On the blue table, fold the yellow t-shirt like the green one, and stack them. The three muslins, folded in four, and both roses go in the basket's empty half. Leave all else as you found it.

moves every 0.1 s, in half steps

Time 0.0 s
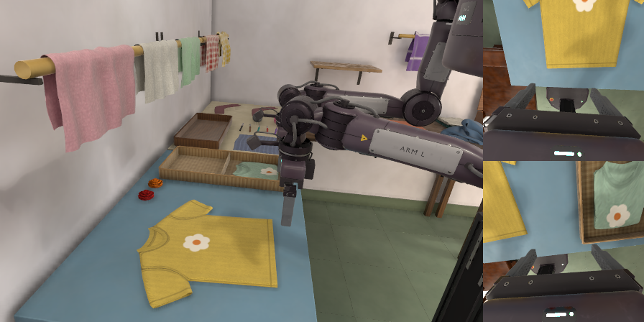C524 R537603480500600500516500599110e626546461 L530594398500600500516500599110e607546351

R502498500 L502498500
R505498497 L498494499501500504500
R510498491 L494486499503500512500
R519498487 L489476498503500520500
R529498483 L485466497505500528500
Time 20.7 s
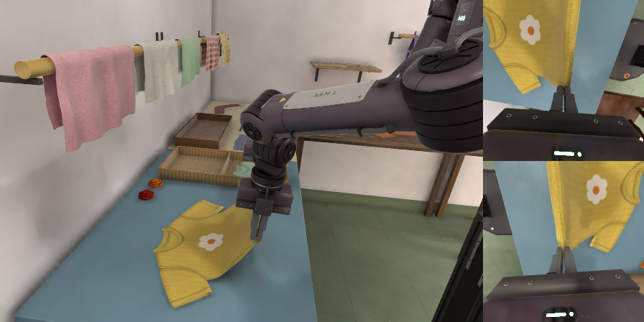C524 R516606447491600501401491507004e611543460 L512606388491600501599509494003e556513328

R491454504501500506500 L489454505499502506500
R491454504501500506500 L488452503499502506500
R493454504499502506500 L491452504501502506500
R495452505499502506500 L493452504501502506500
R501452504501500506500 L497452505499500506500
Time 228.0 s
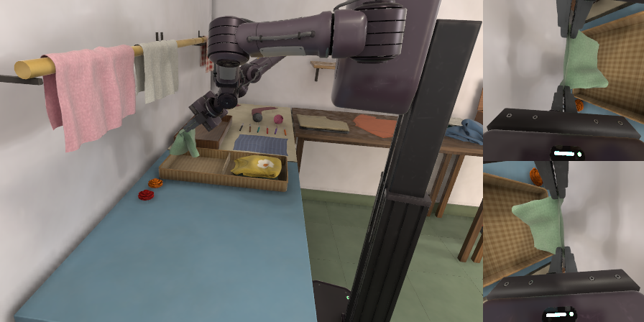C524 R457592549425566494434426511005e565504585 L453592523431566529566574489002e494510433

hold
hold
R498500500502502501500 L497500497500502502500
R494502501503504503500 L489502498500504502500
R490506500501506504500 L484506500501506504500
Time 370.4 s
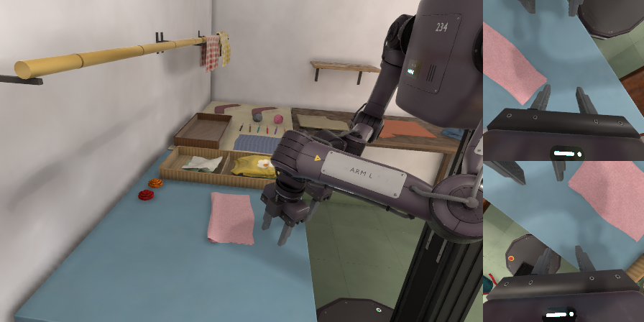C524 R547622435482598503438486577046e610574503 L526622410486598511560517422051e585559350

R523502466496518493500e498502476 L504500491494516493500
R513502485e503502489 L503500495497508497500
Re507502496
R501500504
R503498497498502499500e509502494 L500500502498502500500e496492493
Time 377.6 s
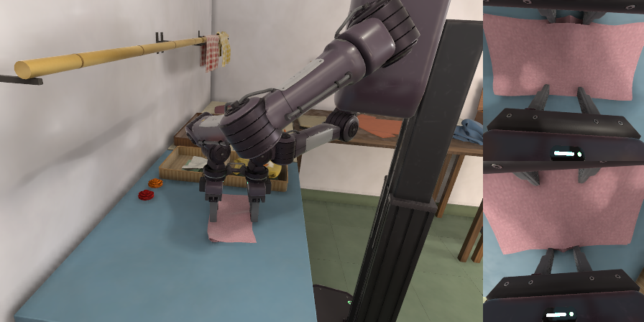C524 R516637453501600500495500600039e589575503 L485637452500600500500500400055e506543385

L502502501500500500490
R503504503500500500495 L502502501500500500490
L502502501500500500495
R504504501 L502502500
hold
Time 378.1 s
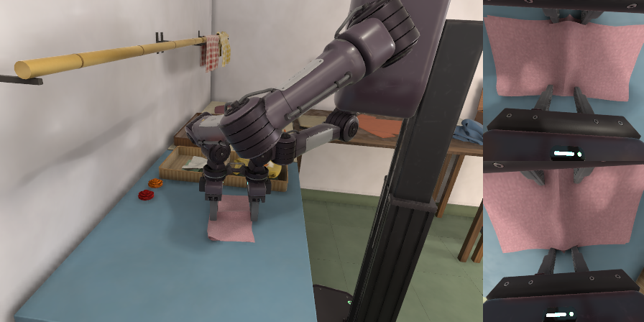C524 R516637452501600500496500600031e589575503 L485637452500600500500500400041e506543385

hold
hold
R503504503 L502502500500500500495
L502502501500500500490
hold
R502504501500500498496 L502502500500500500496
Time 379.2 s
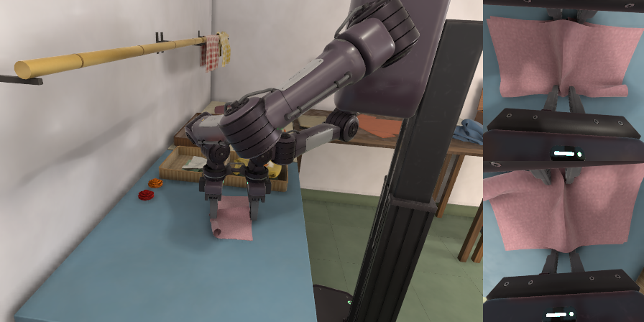C524 R516637453501600500495500600021e589575503 L485637452500600500500500400020e506543385

R505504503500500498493 L502502501500500500495
R505504503500500498490
R504504501 L504502499
hold
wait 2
R504498501500500500503 L502502500500500500496
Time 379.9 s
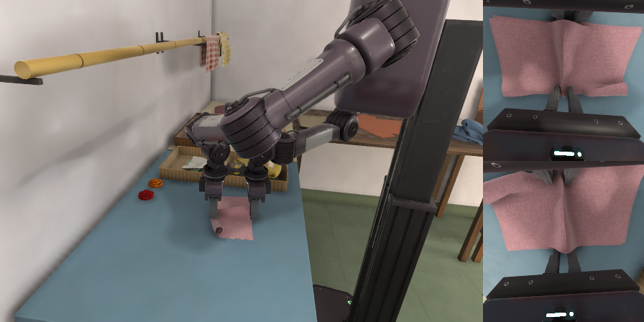C524 R516637453501600500495500600013e589575503 L485637452500600500500500400016e506543385

R506492501500500500520 L502502501500500500492
R504486501
R502484501500500500535 L504502499498500500492
R494488501501502504500
R490494502499502506500 L502502501
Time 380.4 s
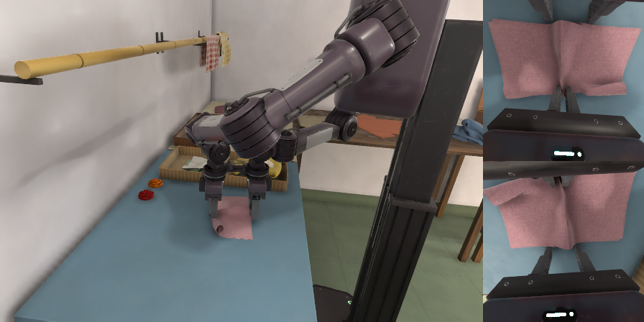C524 R515634453500600500496500600048e589575504 L485637452500600500500500400008e506543386

R486498501500502508500 L502502500
R486502501500502510500
R488506501500502510500
R492508500498500509500 L502500501
R496506501
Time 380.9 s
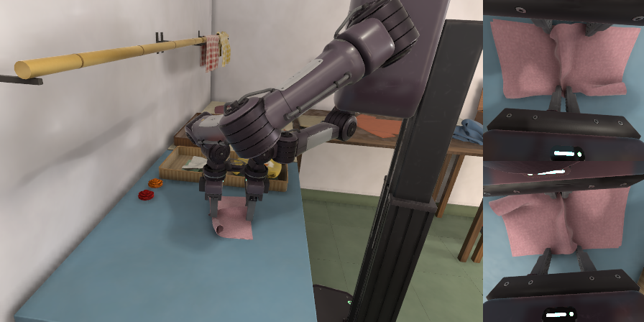C524 R512635453492600499497500600048e589575505 L485637452500600500500500400008e506543386

R500502502500500502500
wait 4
R502498500
hold
hold
R502498501
hold
hold
R502498501499500502490
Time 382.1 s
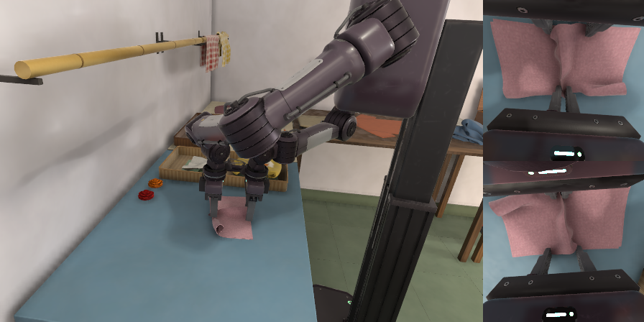C524 R512635453491600500497500600048e589575506 L485637452500600500500500400008e506543386

R500498502499500504490
R499500502500500502490
R498500500500500502490
R500498500499500502490
R500498500499500504490
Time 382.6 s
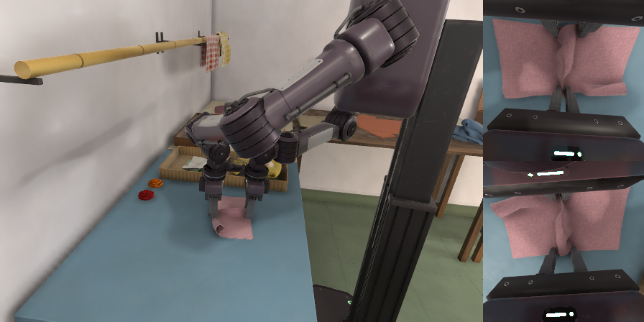C524 R511635453489599499497500600023e589575506 L485637452500600500500500400008e506543386

R500500502500500502490
R500498502500500500490
R502498500500500500491
R504498499500500502494
R502496501
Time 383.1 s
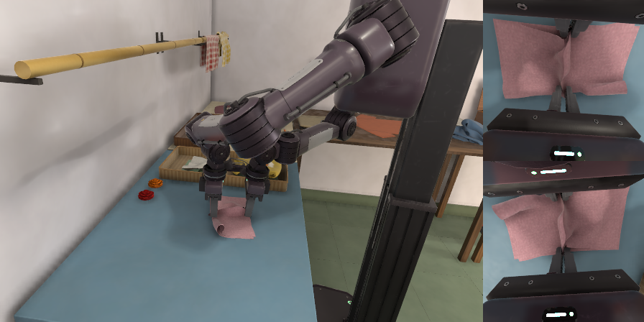C524 R511635452487599500497500600004e589575507 L485637452500600500500500400008e506543386

R501496504500500500495
hold
R502498501
hold
hold
R502496501 L502494500500498502500
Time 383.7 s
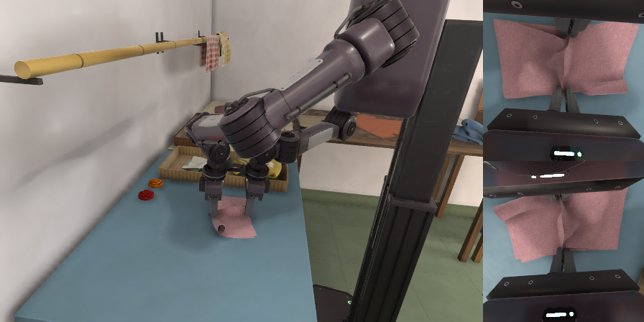C524 R511634453488599500497500600002e589575507 L485637452500600500500500400007e506543386

R502492501 L502486500
R502484501 L502476501500498500495
R502478501500502500500 L503468503
R502472501 L500466502500498498500e485480499
R503470503499500502500 L500466502e480470501
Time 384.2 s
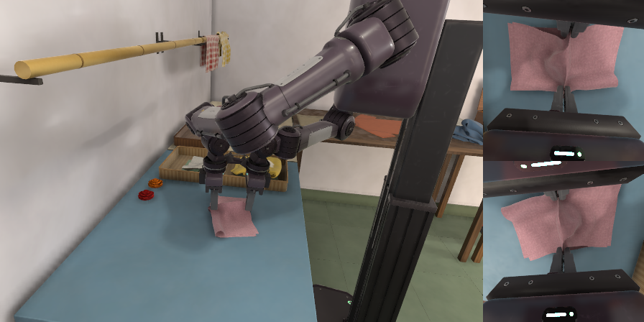C524 R511629453488599500498500600002e588575508 L485630452500600500502500400002e505541384

R503466503 L501464504500500498500e480468503
R505466503500500502500 L503464503e481468505
R505468503501500504500 L503466503499500496500e481466505
R503466503 L502468501e483466504
R503466503 L501466504500500498500e483466504
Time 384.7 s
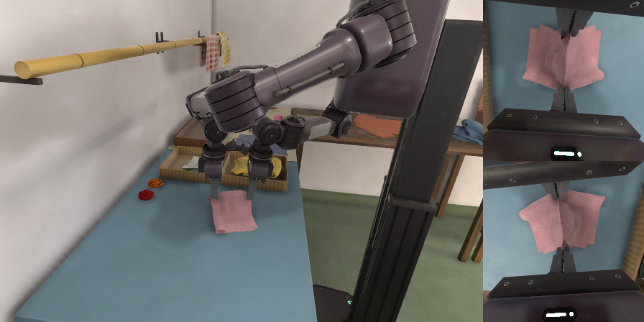C524 R512620454485599499498500600002e586575513 L485620453502600500502500400002e499531385

R503468503500500502500 L501466504e484466504
R503468505 L501466506500498498500e485466506
R502466510500498502500 L502468508e485466508
R503468512500496500500 L502468508500498500500e486466510
R501468512500496500500 L502466510500496500500e487464507
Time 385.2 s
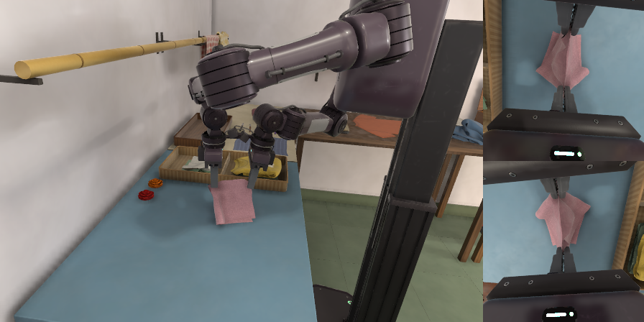C524 R512611456484599499496500600002e584574516 L485612455503600500504500400002e495522386

R501468512499496502500 L502468510500496500500e488464509
R503470512 L502468508500496500500e488462511
R504474509500498500500 L502472508e492470508
R502476510500498500500 L504476507500498500500e494480510
R502482508500498502500 L503484503e496484507
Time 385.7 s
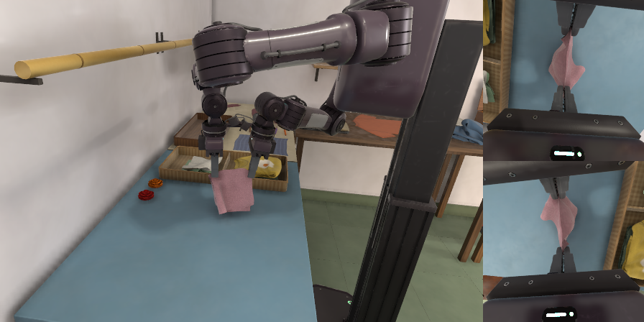C524 R512604458483598498493501600002e583574518 L485604456503600500507500400002e493513388

R503488503e505502497 L503488503e495484505
R502494501e506502492 Le497490505
L502496501
hold
hold
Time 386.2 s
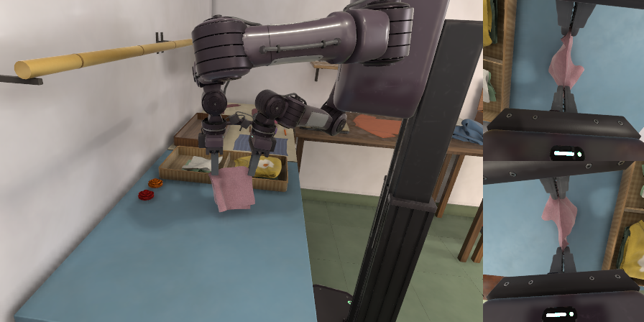C524 R512603458482598499493500600002e584574518 L485603457503600500507500400002e492511388

hold
hold
hold
L502498500
hold
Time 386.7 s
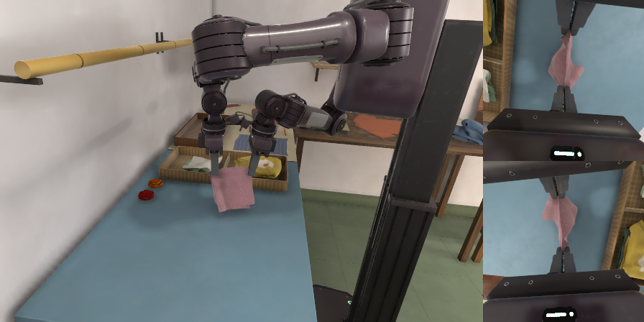C524 R512603458482598499493500600002e584574518 L485603456503600500507500400002e492511388

hold
hold
hold
hold
hold
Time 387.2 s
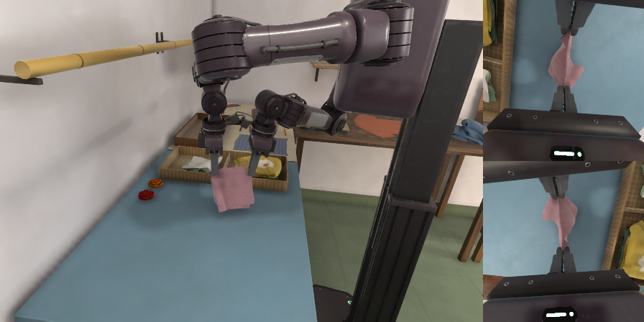C524 R512603458482598499493500600002e584574518 L485603456503600500507500400002e492511388

hold
Re515504486
Re522506480
Re520504479 L504498501
R502498501e517502477
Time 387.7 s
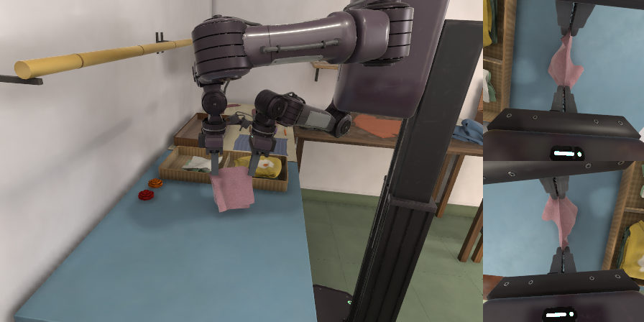C524 R512603458482598499493500600002e587575515 L485603456503600500507500400002e492511388

Re515502478
Re513502476
R501498506500498500500 L501498504500496500500
R499496515502494501500 L500494508504492501500e499492502
R495492524505488505500 L499492513506490501500e498486500
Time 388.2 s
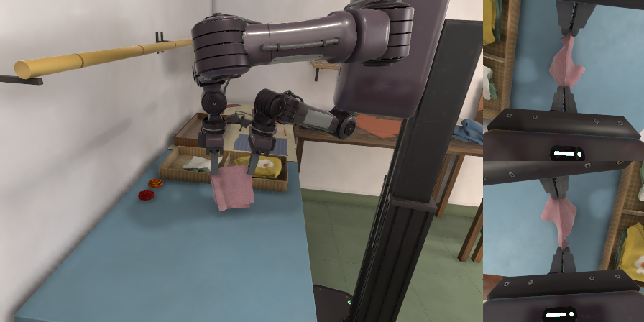C524 R511603460482598499489499599002e591575512 L485603458503600502511502401002e492510388

R493490532508482508500 L496490517509486502500e499486496
R492490537508482508500 L495488520511482502500
R491488537508480508500 L495486520511480502500
R491488537508480508500 L496488519511480502500
R491490537509480510500 L495490520511480502500
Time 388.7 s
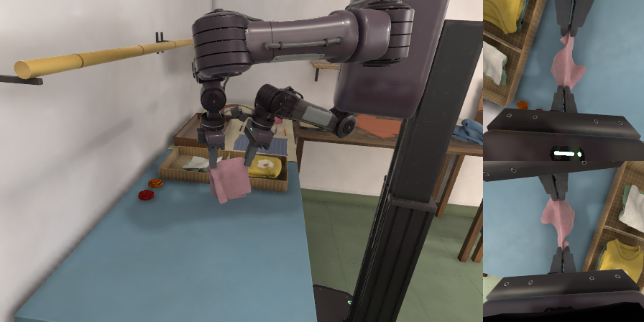C524 R508600470473596503472489595002e592576518 L483600463501599512528512405002e493509385

R491488537509480510500 L495488520511480502500
R489488540510480508500 L495488520511482502500
R488488536510482508500 L495488520511482503500
R486488534510482508500e501498506 L493486520512482505500e505514488
R483486533510480508500e501498498 L493486520514482505500
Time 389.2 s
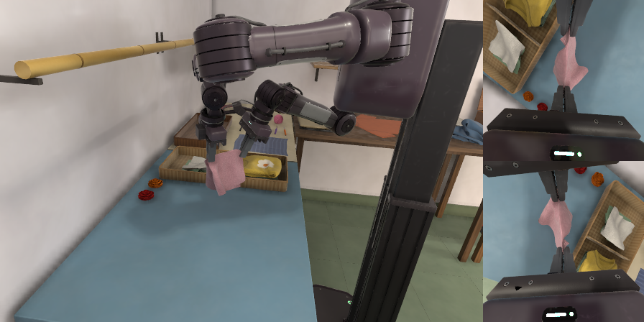C524 R504597480465594506456478587002e594575523 L480597468495597523544523413002e494511382

R483486531510482508500e497500497 L494486518514482505500
R483486531513482509500e495500503 L494486516514482505500
R483486533512480507500e494498510 L492486518514482505500
R484486535510480508500e497496515 L492486518514482505500
R483486533510482508500 L494486518514482505500
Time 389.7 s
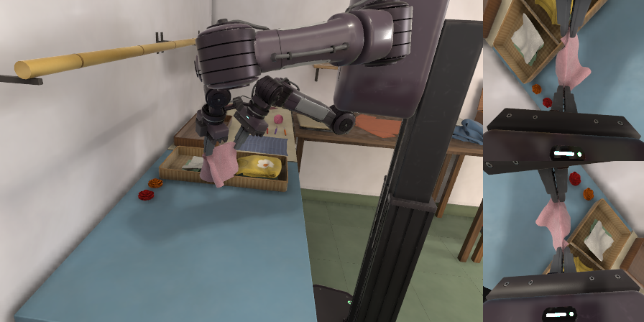C524 R498593489457590508443466575002e594575524 L478593473486593533556535425002e496512378

R483486533510482508500 L494486518514482505500
R481486531511482510500 L492484518512482507500
R483486531513482509500 L492486516512482505500
R483486533512482507500 L492486518514482505500
R482488535510482508500 L493488522512484507500
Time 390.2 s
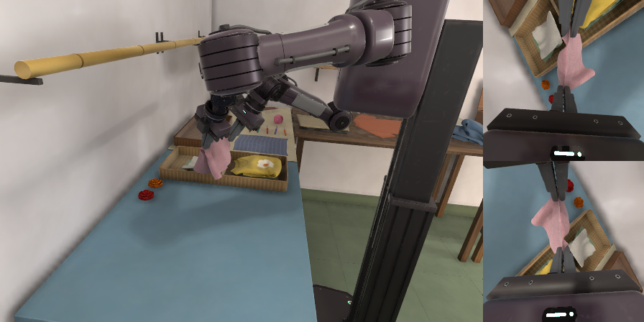C524 R493590498448585509434454559002e593573530 L475590478475588541566546441002e497514376

R483492539508486508500 L493490529510486508500
R483494541508488508500 L492494533509488510500
R482496544509488510500 L492496535507488511500
R481496542507488511500 L492496535507488511500
R481494542506488509500 L492494535509488510500
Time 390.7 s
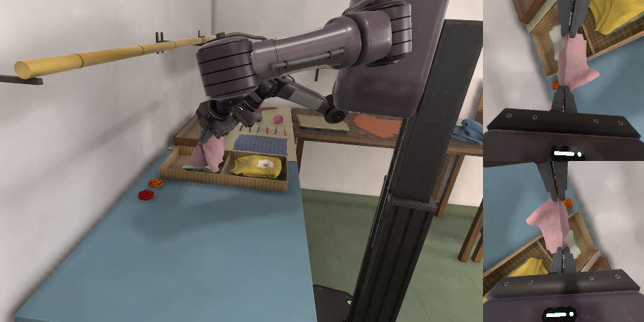C524 R487589509440580509432444548002e593569542 L472589487462582543568557453002e495517382

R481494542508488508500 L492494533509488510500
R481494540509488510500 L492494533506488509500
R481494540509488510500 L492494533506488509500
R481494540507490511500 L492494533509488510500
R483494539507488511500 L493494532509488510500e495506532
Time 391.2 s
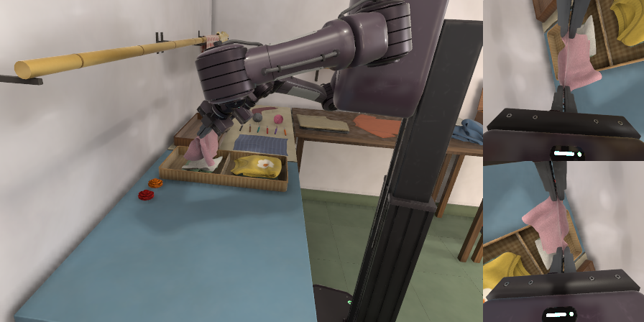C524 R481587520432573507433435536002e594561557 L469588497450575544567565465002e494521389

R483494539509488510500 L493494531509488510500
R483494539509488510500 L491494531507488511500
R480496538508488508500 L491496531507488511500
R478496536507490511500 L489496530507488511500
R475500533505490513500 L484498527507490513500
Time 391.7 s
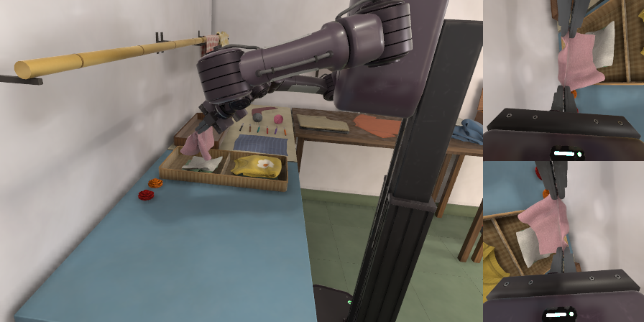C524 R475587531425566504437426524002e596553566 L466587506438567542564574477002e493523399

R472502529505490513500 L477500526505492513500
R467502526505492513500 L475502523506492515500
R465504527504492516500 L475504523506492515500
R467504526504492516500 L475504523506492515500
R469502526504492516500 L473502523504492516500
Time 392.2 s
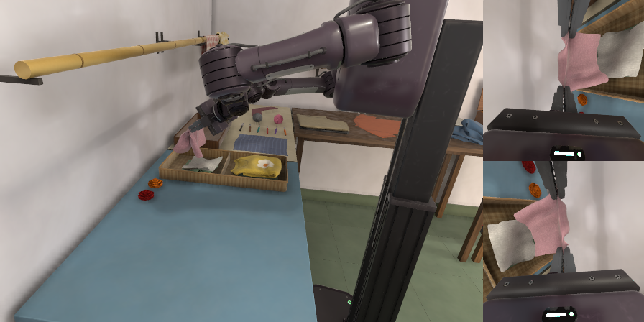C524 R465588539417555500445418516002e596550569 L458588513427556540554583485002e493523408

R467502526504492516500 L475502523504494516500
R467504524504492516500 L475502523506494515500
R469504524506492515500 L474504521506492515500
R470504522505492513500 L476504520505492513500
R474502521503494512500 L480502517503494512500
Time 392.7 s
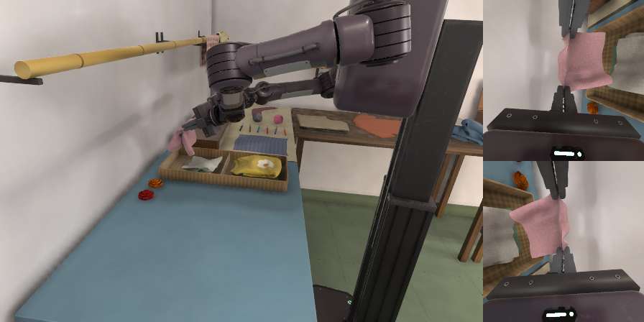C524 R456590546410544495456411508002e593551568 L451590520418544536544590492002e494522420

R481500515502496510500 L484500512502496510500
R488500509502496508500 L491500506502496508500
R493498504 L497498503
hold
hold
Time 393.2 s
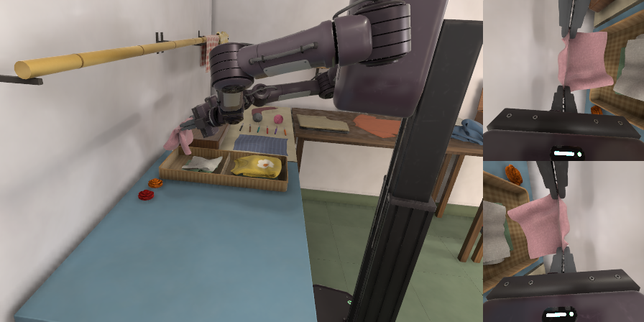C524 R453590549409540494460409507002e591551567 L449590523415540535540591493002e496523425

L501498496
hold
hold
hold
R503498495 L501498494
L500498492
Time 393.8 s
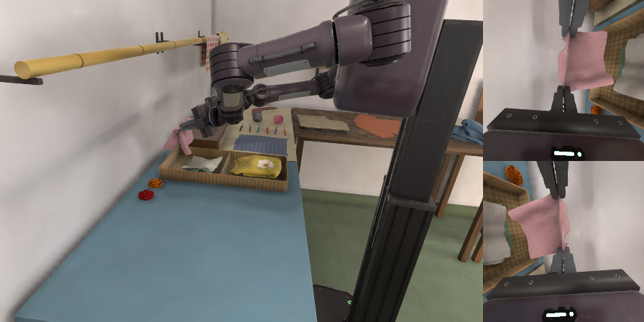C524 R453590548409540494459409507002e592551567 L449590522415540535540591493002e496522425

hold
hold
hold
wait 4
R498502499 L497502497
R491506498 L493506498
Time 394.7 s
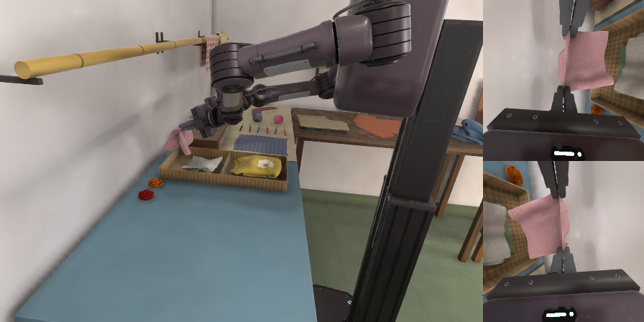C524 R453591548409540493460409507002e591552567 L448590522415540535540591493002e496522424

R487512497 L487510497
R485516497 L483512496
R483518498 L483514496
R482518500 L483514496e505504513
R483518498 L483514496e506502515
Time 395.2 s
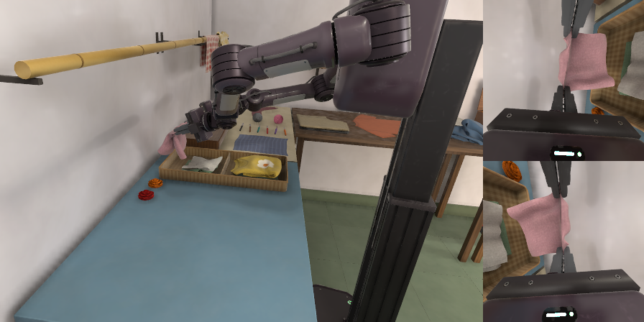C524 R447596548409540493460409507002e586554564 L443595522415540535540591493002e497523426

R485518497 L483514498
R487518499 L487518497
R493522498 L493518496
R497526497 L497518497
R501526498 L501520496
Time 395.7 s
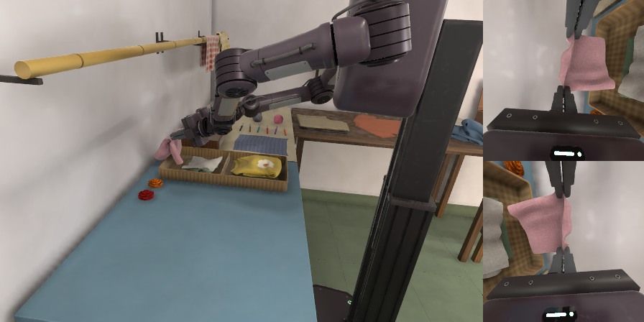C524 R444603548409540493460409507002e582556561 L440600522415540535540591493002e498526429

R501524498 L501522496
R501526498 L501522496
R500526498 L501522496
R503524497 L502520493
R514512497 L513510493501500498500
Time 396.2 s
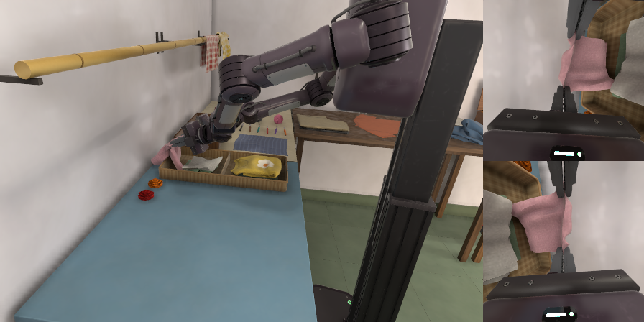C524 R445610548409540493460409507002e581558558 L440607522415540535540591493002e501529431

R526500496501500498500 L523500494
R530496497501500496500 L530496495499500496500
R530496497499500494500 L530494495499500496500
R530498497499500494500 L530498495499500494500
R528500497501500494500 L529502493499500494500
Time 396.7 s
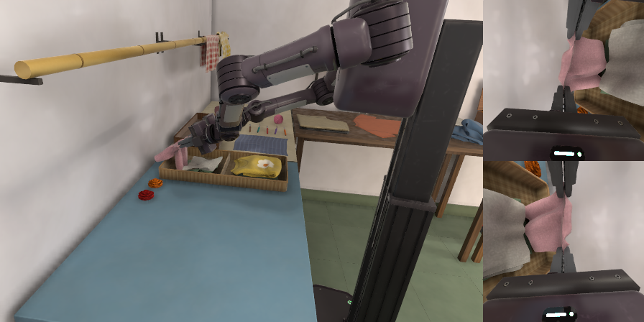C524 R452610547411544493455411507002e587557561 L448607521417544535545589492002e500529429

R530504497500500492500 L527502493500500492500
R530504497498500492500 L530504495500500492500
R530504497498500492500 L530506497498500492500
R530508497500500490500 L530510495498498492500
R528508497500500490500 L528510495500498490500e503510497
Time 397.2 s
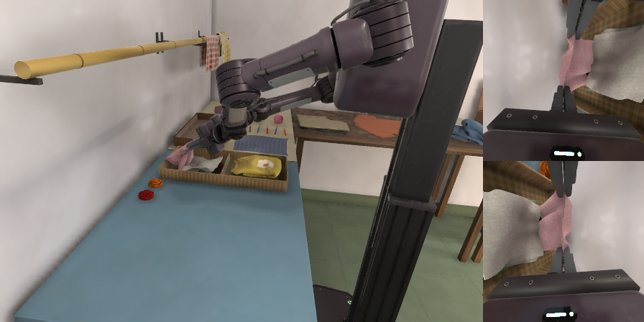C524 R460612547415552493448415509002e592555564 L456609521421551534552585492002e500531426

R526510498500500490500 L528512495500500490500e501506498
R528512497500500490500 L528512495498500490500
R528510495498500490500 L527514493498500490500
R526512496498502490500 L525516494498500490500
R524514498500502490500 L526516496498500490500
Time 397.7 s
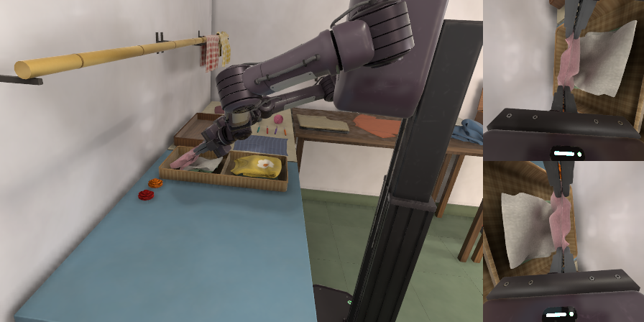C524 R467615546420559492440421510002e595553566 L463613520426559533560580490002e500534425

R526514496502500489500 L526518496497498488500
R524514496502500489500 L523518494497498488500
R524516496500500490500 L523518494498498490500
R521516495498500492500 L523518494498498492500
R521516495500500492500 L523518494501498494500
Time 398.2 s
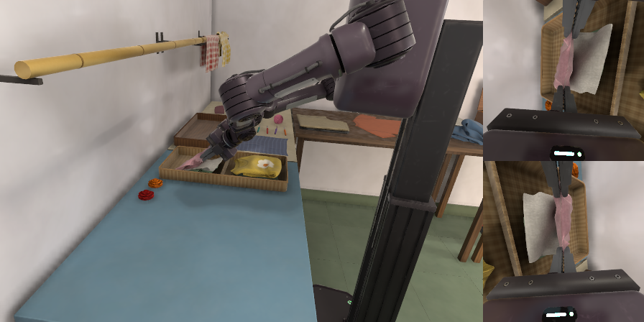C524 R473620546425566492433426511002e597553567 L469619519432566530567574489002e503538424

R521516495501498494500 L521518495501498494500
R517514496499498496500 L519516493
R516512496499500496500 L517514494499498496500
R512508497 L514510497
R507506496500498498500 L507506496
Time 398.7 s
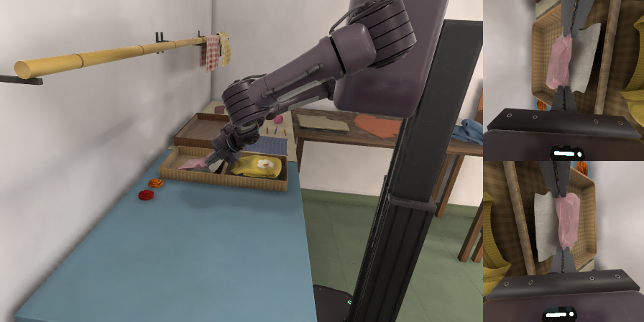C524 R477624545428569491431429511002e599552567 L473623519433569529569571490002e505541424

R503502497
R501498498
hold
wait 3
R504500501501502498500 L505500495499498496500
R506502501503504495510 L506502492497498495510
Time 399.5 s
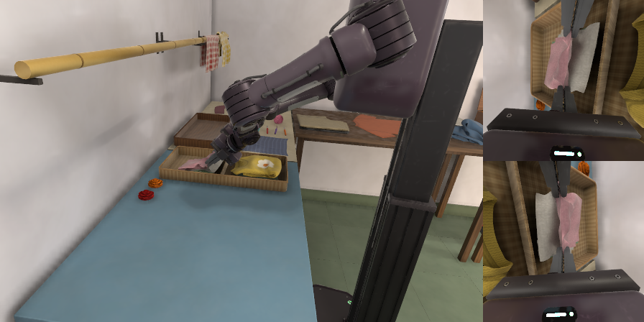C524 R478624545429570491430430511002e599552567 L474624518434570528570570490002e505542424

R504500501503502497507 L502502493498498499507
R502498500502500500512 L499498496500498500512
R500496502 L500496498500500500500
R498494499500500500508 L500494500500500500519
R497494497 L500494498500500500500
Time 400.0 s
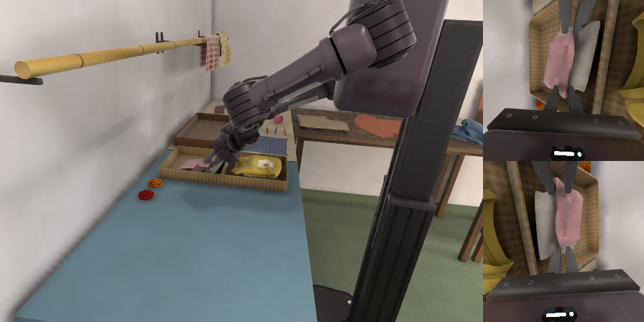C524 R478624546430571492429430510008e598552567 L474624518435571527571570490021e505542424

R499494496500500500515 L500492498500500500503
R507488496 L507488496
R517482496500500500503 L516484496
R523482494 L521482495
R525480494 L525480494500500500504
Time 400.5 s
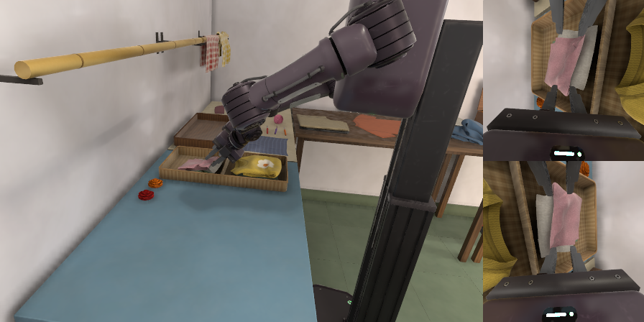C524 R480621545430571492429430511026e601550569 L476620518435571527571570490024e505542423

R523478494 L523478492
R522476497500500500504 L520476491
R520476499 L520474491
R520476499 L518476489500500500504
R516474498 L515476486500500502500
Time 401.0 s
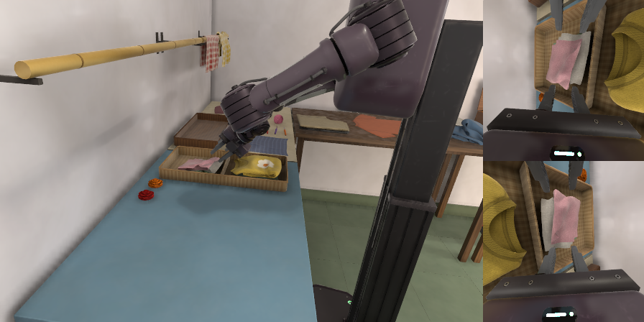C524 R486615545430571492429431511030e606546572 L482614516435571527571569489032e504543419

R514476499500500502503 L512476481e493492487
R512476499501500504500 L507476478500500502500e492492485
R512474499501500504500 L507476480501500504504
R512474499 L509476479
R510476500500500502504 L509476477500500502500
